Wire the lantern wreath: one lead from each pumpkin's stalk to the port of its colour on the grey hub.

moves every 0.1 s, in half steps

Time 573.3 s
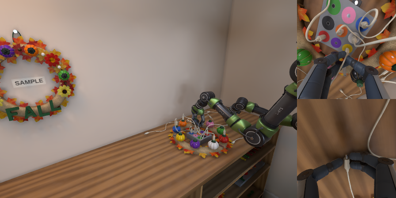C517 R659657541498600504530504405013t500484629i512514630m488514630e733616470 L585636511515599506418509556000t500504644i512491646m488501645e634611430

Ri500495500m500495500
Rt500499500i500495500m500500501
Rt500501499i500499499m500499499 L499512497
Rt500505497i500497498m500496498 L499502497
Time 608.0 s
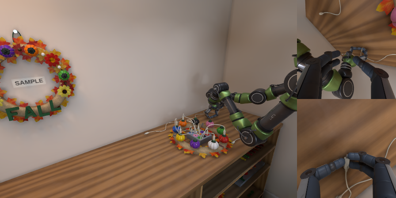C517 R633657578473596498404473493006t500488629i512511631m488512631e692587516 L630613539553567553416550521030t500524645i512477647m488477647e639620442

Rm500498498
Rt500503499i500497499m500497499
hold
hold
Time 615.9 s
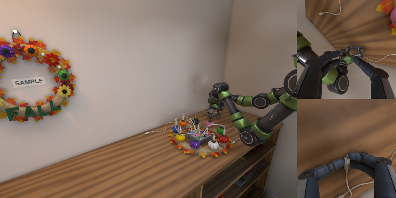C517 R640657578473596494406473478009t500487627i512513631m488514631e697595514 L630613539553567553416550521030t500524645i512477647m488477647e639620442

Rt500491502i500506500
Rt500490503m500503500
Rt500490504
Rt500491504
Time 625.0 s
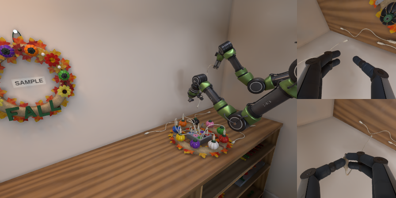C517 R644542593492584554454545424002t500489628i512508631m488510631e683568513 L586596546535558574425565485030t500524645i512477647m488477647e621599448

R627458425527488487500
R628474421519492491500
R626484420514494493500
R618492424509496495500
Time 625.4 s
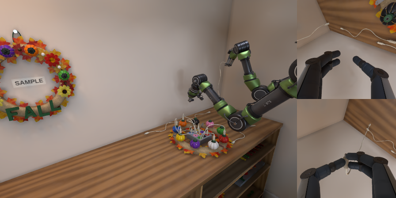C517 R663536581493577564461557427002t500489628i512508631m488510631e689580508 L586596546535558574425565485030t500524645i512477647m488477647e621599448

R611498427506498496500
R597502434
R582504443i500494496m500489493 L501498498
R555504460
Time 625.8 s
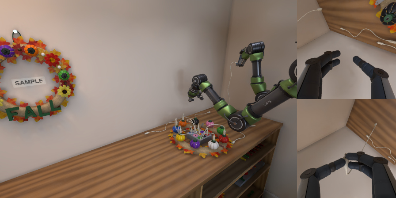C517 R679536571494575566463559429002t500489628i512508631m488510631e694587505 L586596546535558574425565485030t500524645i512477647m488477647e621599448

R532500476
hold
hold
hold
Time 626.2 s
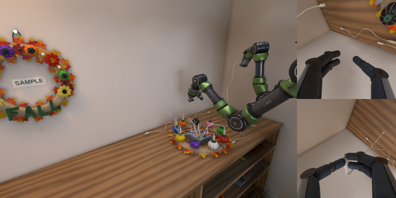C517 R682536568494575566463559429002t500489628i512508631m488510631e695588505 L586596546535558574425565485030t500524645i512477647m488477647e621599448

hold
hold
L503498499
R503500499
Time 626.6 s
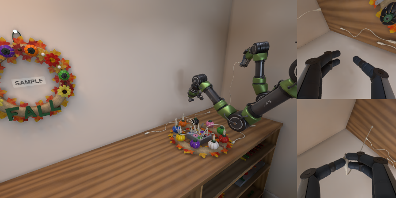C517 R683536568494575566463559429002t500489628i512508631m488510631e695588505 L586596546535558574425565485030t500524645i512477647m488477647e621599448

hold
hold
hold
hold
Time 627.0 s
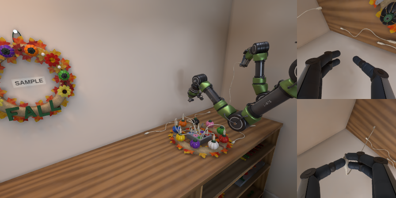C517 R683536568494575565463559429002t500489628i512508631m488510631e695588505 L586596546535558574425565485030t500524645i512477647m488477647e621599448

R486518496501496503500
R472538495501490503500
R456560492502484505500
R446574490503478508500
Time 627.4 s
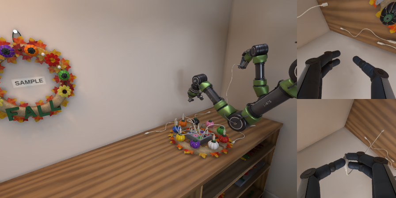C517 R679541568491575566465559427002t500489628i512508631m488510631e697592502 L586596546535558574425565485030t500524645i512477647m488477647e621599448

R437584491504472512500
R433592489504468512500
R430596491505466515500
R428600490505466515500
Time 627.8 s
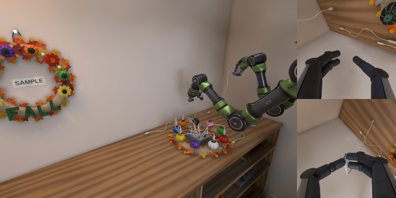C517 R668555567476573565473559424002t500489628i512508631m488510631e706602493 L586596546535558574425565485030t500524645i512477647m488477647e621599448

R427602489505464515500
R425602488505464515500
R424602490505462515500
R426602491504462517500
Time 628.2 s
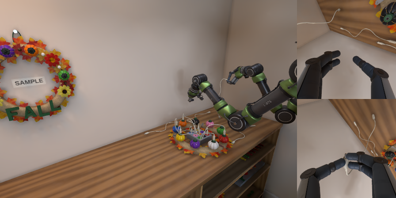C517 R656571565459569560483559421002t500489628i512508631m488510631e718610483 L586596546535558574425565485030t500524645i512477647m488477647e621599448

R426602491504462517500
R426602491504462517500 L504498502500502500500
R426602491505462515500 L515496511505510498500
R426602491505462515500 L529496523509518493500
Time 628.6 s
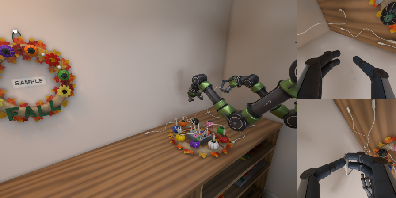C517 R643587564442563551495560420002t500489628i512508631m488510631e727614476 L587596547536557574425565486030t500524645i512477647m488477647e621599448

R426602491505462515500 L546498534515526491500
R428600492504462517500t500507498m500489492 L561502545518532488500
R430598492505462515500 L576510551518536488500
R431594493506464516500 L588520554519536486500
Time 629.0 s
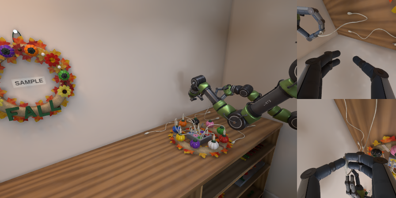C517 R631603563428557539507562422001t500489629i512505629m488510631e731615473 L595596553551549571428569503030t500524645i512477647m488477647e621598450

R437588495505468515500t500508496i500495497m500488492 L593536547515530489500
R446576495505472513500 L589548537512522492500
R462550497502482510500t500510494m500489494 L567540521
R481526499502490505500
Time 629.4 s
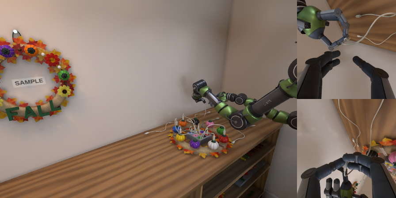C517 R621615562419551528515564425000t500489630i512501626m488509629e731615474 L609602560563541566433572518030t500524645i512477647m488477647e625599450

hold
hold
hold
R501498498
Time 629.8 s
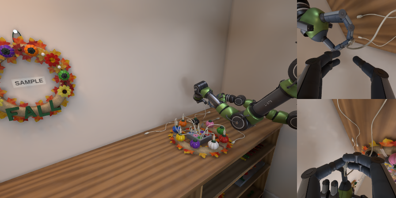C517 R620617562418551527516565425000t500489630i512501626m488509630e731615475 L611604561563541566433572519030t500524645i512477647m488477647e626600450

L503502499499500502500t500496500i500504500m500504500
L516516494490502513500t500497499i500503499m500503499
L528532490484504524500t500488496i500509497m500509497
L531534489483506525500t500497499i500503499m500503499
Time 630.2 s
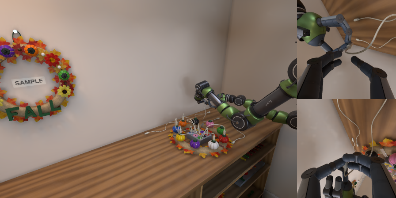C517 R620617562418551527516565425000t500489630i512501626m488509630e731615475 L613607560561548563429568516017t500517643i512483645m488483645e627600450

L523526492486504518500t500489497i500509498m500509498
Rt500510493i500499500m500489495 L515516495t500500501i500500501m500500501
Lt500492498i500506499m500506499
L503502497499500502500t500507503i500495502m500495502
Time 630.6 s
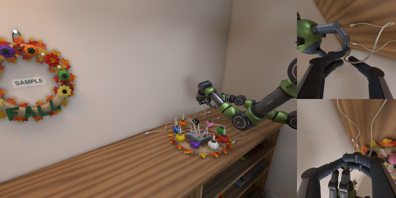C517 R620617562418551527516565425000t500490629i512500626m488510631e731615475 L615610559559555560425565514008t500512643i512487645m488487645e630600451

hold
hold
hold
Lt500496500i500503500m500504500
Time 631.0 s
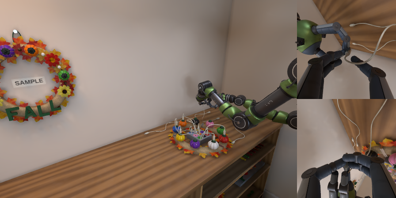C517 R620617562418551527516565425000t500490628i512500626m488510632e731615475 L615610559558555560425564514020t500519646i512482646m488482646e630601451

Lt500495500i500504500
Rt500509495m500487491 L502498496t500495500i500504500m500505500
Lt500495500i500504500m500505500
Lt500495500i500504500m500504500
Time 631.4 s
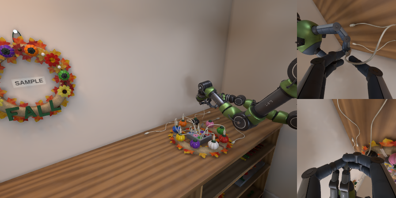C517 R620617562418551527516565425000t500491628i512500626m488511632e731615475 L615610559558555560425564514009t500513645i512486646m488488646e630601451

Lt500495500i500504500m500505500
Lt500495500i500504500m500505500
Lt500495500i500505500m500505500
Lt500496500i500505500m500505500
